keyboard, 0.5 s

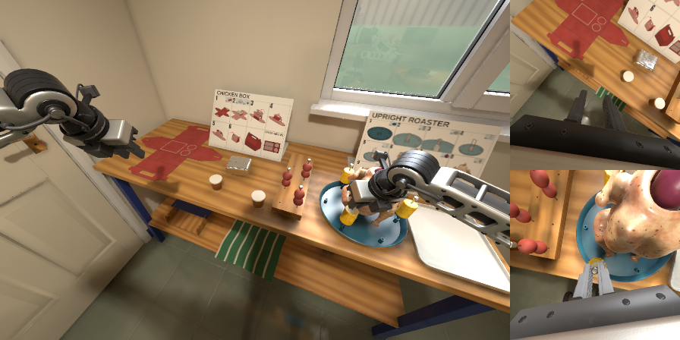R 293 414 322, -1 94 35, 100 0 2, 11. L -323 273 379, -2 86 50, 100 0 3, 30. Base. Head 6 41. Camera 557, 0 66 75, 100 0 0

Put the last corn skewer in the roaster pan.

R> a2 f12 s1 x2
